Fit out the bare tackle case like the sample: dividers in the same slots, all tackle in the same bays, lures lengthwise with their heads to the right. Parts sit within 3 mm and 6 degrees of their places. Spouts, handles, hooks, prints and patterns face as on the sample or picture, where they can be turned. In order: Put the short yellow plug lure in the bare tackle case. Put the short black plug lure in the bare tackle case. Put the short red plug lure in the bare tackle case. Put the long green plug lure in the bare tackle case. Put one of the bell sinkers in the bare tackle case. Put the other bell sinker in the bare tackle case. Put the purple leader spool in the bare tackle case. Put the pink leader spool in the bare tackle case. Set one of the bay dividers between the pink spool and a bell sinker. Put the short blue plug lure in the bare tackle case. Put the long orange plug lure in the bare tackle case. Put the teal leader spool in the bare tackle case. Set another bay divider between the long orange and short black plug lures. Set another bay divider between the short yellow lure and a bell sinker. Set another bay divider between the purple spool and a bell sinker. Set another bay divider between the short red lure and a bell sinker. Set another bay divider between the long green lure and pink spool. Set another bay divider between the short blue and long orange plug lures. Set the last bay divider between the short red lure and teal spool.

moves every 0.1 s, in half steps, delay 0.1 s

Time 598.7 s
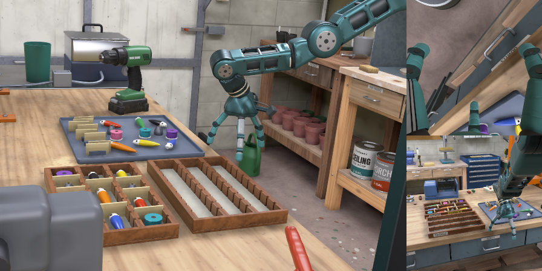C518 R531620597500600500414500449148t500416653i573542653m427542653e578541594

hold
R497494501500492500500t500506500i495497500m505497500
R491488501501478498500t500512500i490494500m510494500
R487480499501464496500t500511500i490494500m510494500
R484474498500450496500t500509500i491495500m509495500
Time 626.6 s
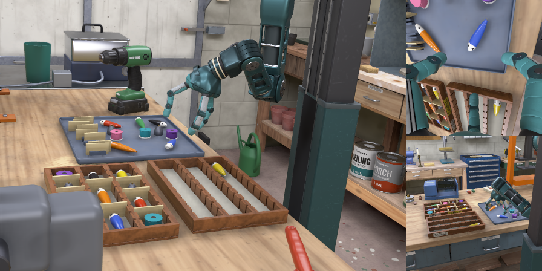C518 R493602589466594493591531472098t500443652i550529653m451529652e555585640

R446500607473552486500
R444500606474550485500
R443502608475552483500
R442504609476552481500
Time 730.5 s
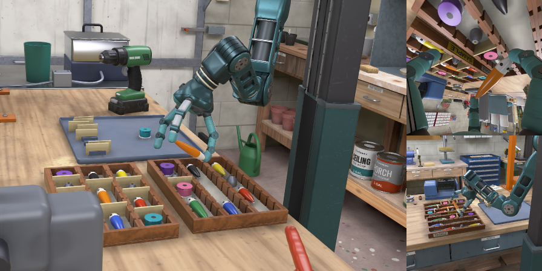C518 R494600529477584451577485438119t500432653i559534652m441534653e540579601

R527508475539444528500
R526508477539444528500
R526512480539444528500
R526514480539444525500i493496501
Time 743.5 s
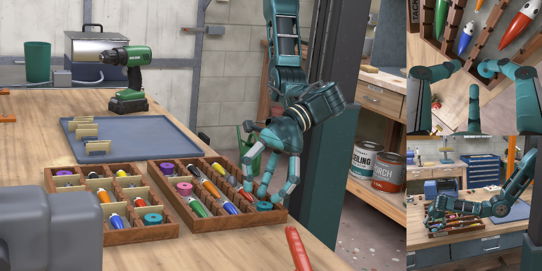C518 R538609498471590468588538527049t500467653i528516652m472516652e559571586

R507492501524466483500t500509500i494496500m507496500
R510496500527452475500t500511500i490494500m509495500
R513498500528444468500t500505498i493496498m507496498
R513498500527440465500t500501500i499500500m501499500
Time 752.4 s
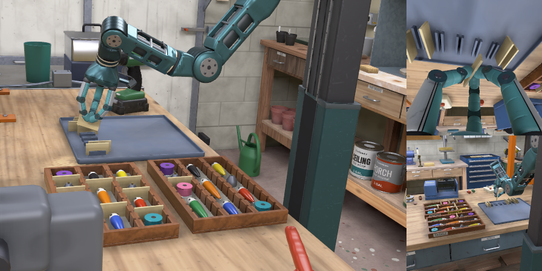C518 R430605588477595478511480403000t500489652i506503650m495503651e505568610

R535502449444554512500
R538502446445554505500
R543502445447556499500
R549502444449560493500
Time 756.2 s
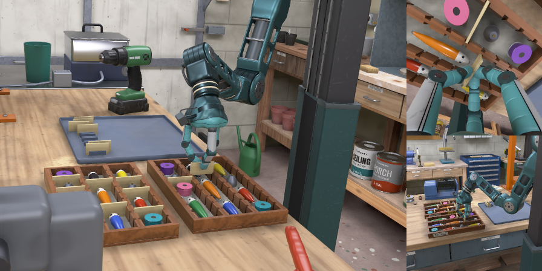C518 R507612537499600499462501592000t500489652i506503650m495503651e534579605

R500520500
R498516499
R498510499t500517491i481489487m520489485
Rt500506497i493496496m507496496
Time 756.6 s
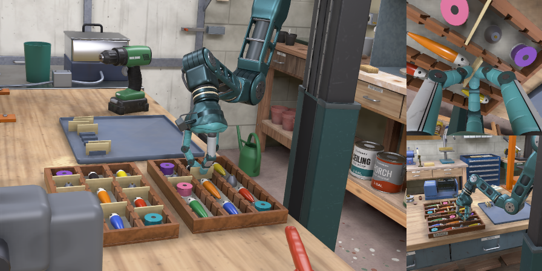C518 R507615537499600499462500592000t500489652i506503650m495503651e534579606

Rt500499500i501500500m499500500
R500502500t500499500
Rt500499499i501501499m499501499
Rt500499499i502501499m498501499
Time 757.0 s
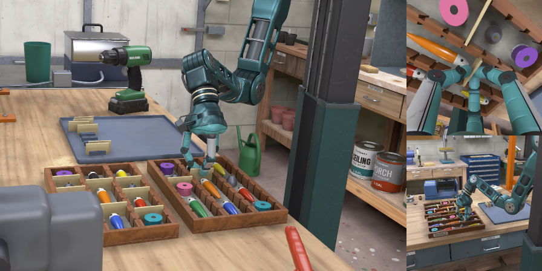C518 R507615537499600499462500592004t500486652i507504651m493504652e535580606

Rt500498500i503501500m498501500
Rt500498500m498501500
hold
Rt500501500
hold
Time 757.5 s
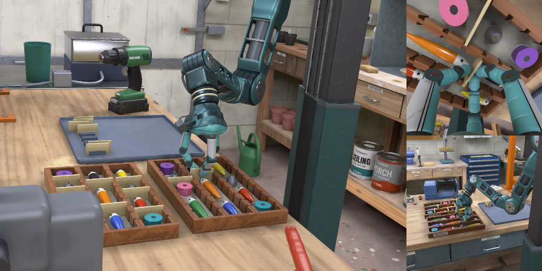C518 R507616537499600499462500592009t500484652i510506650m491505651e535580606

Rt500501500i503501501m496502501
Rt500499500i503502501
Rt500497501i505503502m495503501
Rt500495501i506504502m494503501
Ri505503501
Rt500497500
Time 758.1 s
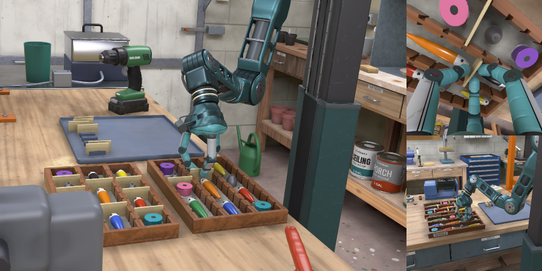C518 R507616537499600499462500592016t500483652i514508652m486508652e535580606

hold
hold
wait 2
R499484502
R500470500
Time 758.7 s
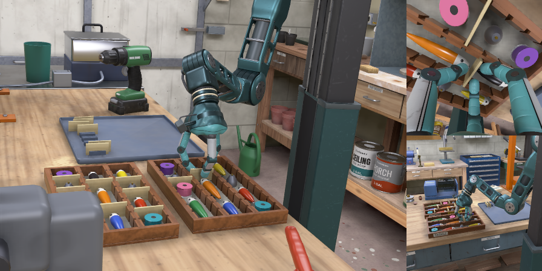C518 R507616537499600499462500592024t500479652i518510652m482510653e535580606

R502474494501500498500
R504484488
R506496487501500498500
R507504485
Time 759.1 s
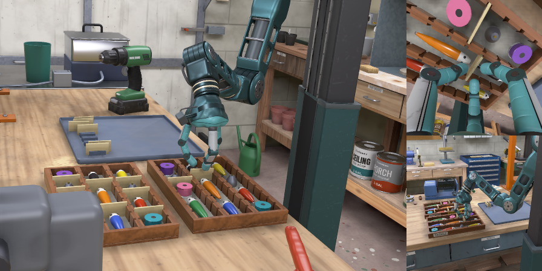C518 R507611536500600499462500592024t500479652i518510652m482510653e533578604

R504508488
R501510496
R500512500
R499514502
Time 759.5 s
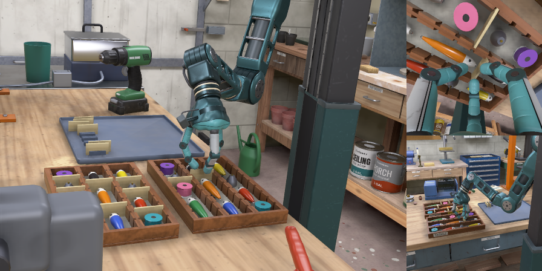C518 R508612534500600500462500592024t500479652i517510652m482510653e533578602

R500510500
R500508500
R500496500i501501501
R500484500m499501501
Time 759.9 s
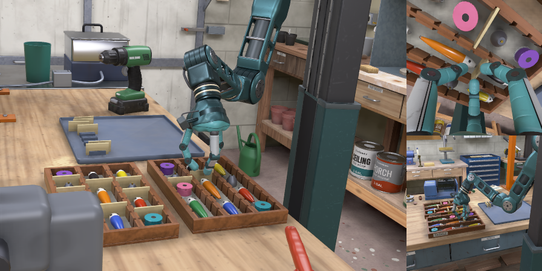C518 R508612534500600500462500592024t500479652i517510652m483510652e533578603

R498484499
hold
R500498503
Ri499500500
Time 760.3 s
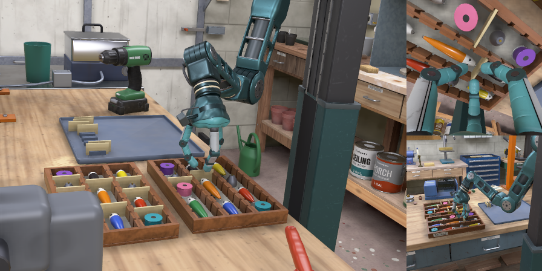C518 R508610534500600500462500592025t500479652i518511653m482510653e533578602

R498498503
R484492510
R467486520
R443488537
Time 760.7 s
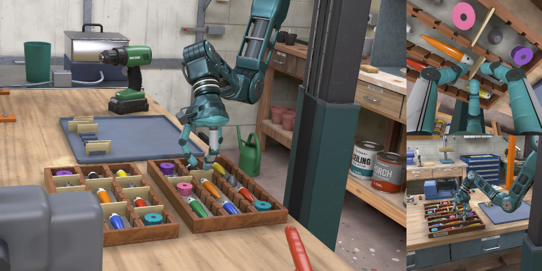C518 R507609535500600500462500592025t500479652i518510653m482511653e532578602

R424494554t500502500i498499500m502499500
R411498567499500502500t500504499i494497498m506497498
R405500575t500502500i498499500m502499500
R404500580
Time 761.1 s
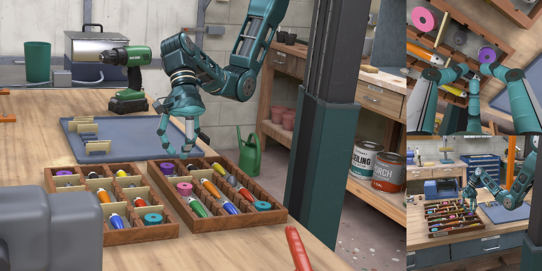C518 R494608544500600499462500592023t500480652i517510653m483510653e526577606

R407500579
R407500579
R405500578
R404500577
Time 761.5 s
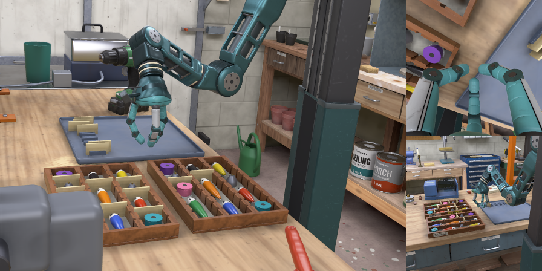C518 R473608561500600499462501592019t500482652i515509653m484509653e516575611

R400500574
R400500574
R405500575
R410500582
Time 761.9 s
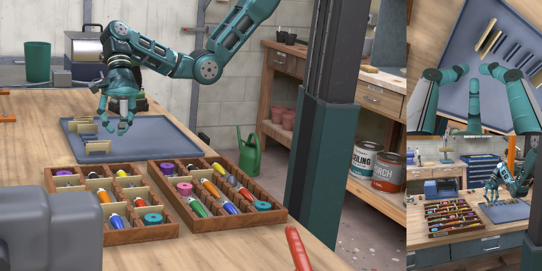C518 R448608580500600499461501592020t500482652i515509653m484509653e502568616

R418500588502496501500
R430498588502494501500
R444498583501492498500
R461500566501492498500
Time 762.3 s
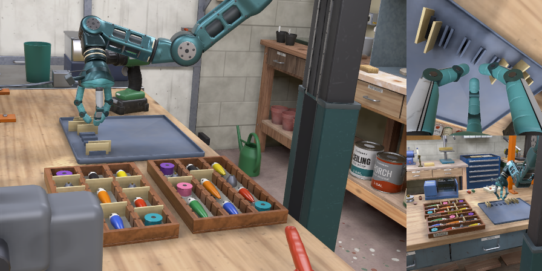C518 R430608599500600499459501591020t500482652i515509653m484509653e488557624

R475500544502494501500
R487500523
hold
hold
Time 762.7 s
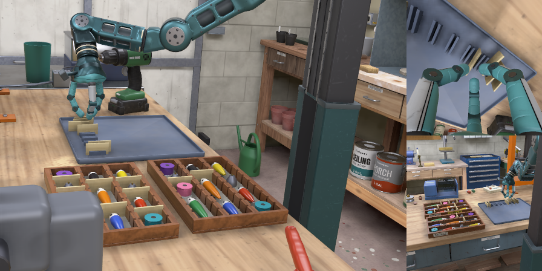C518 R424608609500600500455501589020t500482652i515509653m484509653e482550628

R501500498
R501502498
R501514498
R502528497
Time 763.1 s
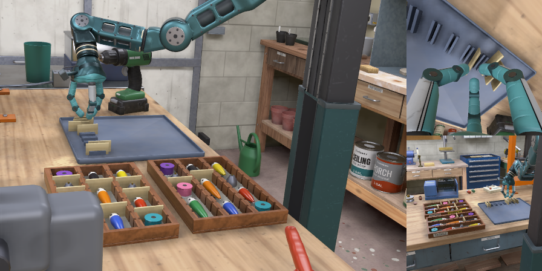C518 R424608609500600500455500589020t500482652i515509653m484509653e482550628

R501532498
R500530500t500503500i497498500m503498500
R498522499t500505500i495497500m505497500
R500514500t500505500
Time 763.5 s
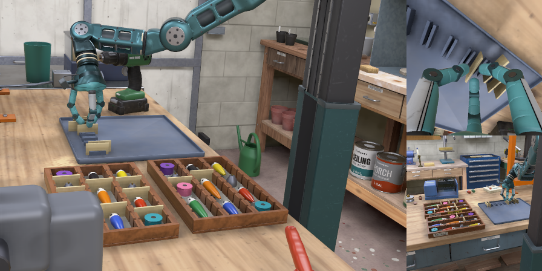C518 R424614609500600500455500589019t500482652i515509653m484509653e482550628

R500506500t500505500i495497499m505497499
R500504500t500505500i495497499m505497499
Rt500501500i495497500m505497500
Rt500499500i500500499m505497500
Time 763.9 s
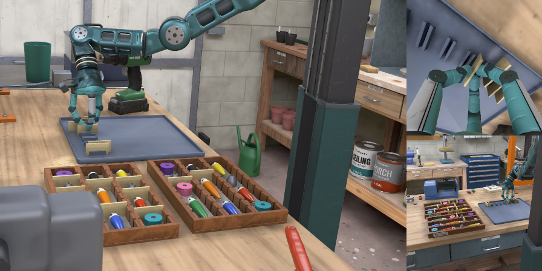C518 R424616609500600500455500589008t500487653i510506653m489506653e482549628

Ri501500499m505497499
Rt500508497i493496496m506496496
Rt500517492i482489489m516491488
Rt500524486i473484480m525486479
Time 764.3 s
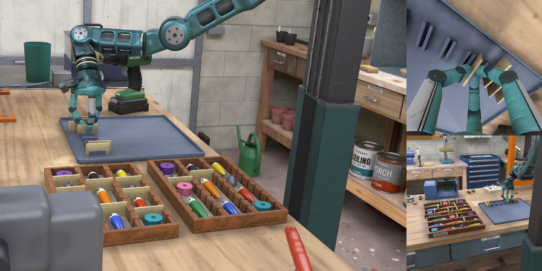C518 R424616609500600500455500589005t500486653i509505652m493504653e482549628

Rt500525485i473484479m527485477
Ri474485479
hold
R500498500i474485478
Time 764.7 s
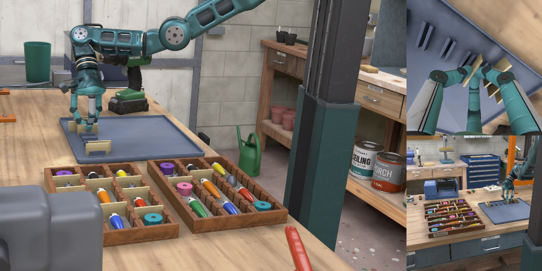C518 R424616609500600500455500589000t500489653i506503651m495503652e482549628

R500482500
R500464500
R501456496
R504456488500504500500
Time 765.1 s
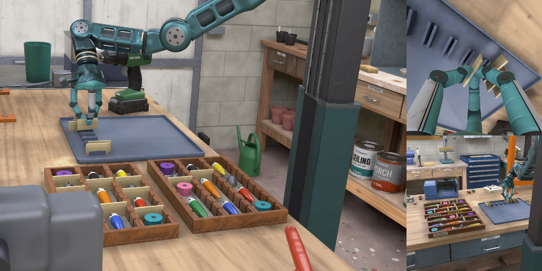C518 R424613609500600500455500589000t500489653i506503651m495503652e482550628

R510466462500512497500
R519480434498518496500
R538490410498522496500
R557496399498522496500
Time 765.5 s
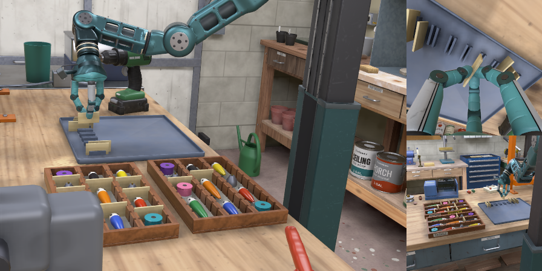C518 R427605599501600499465501594000t500489653i506503651m495503652e485553624

R582500409498516499500
R598500427
R612500443499500502500
R617500452499496502500
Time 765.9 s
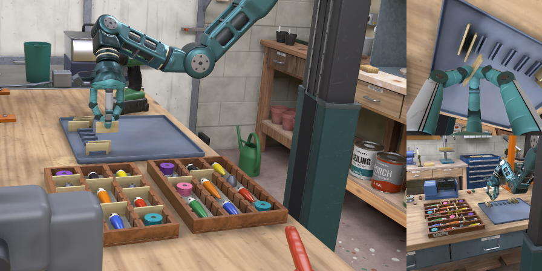C518 R446605580502600498474502596000t500489653i506503651m495503652e498565617

R617500455500494503500
R616500454502492501500
R613500447500492500500
R611500440
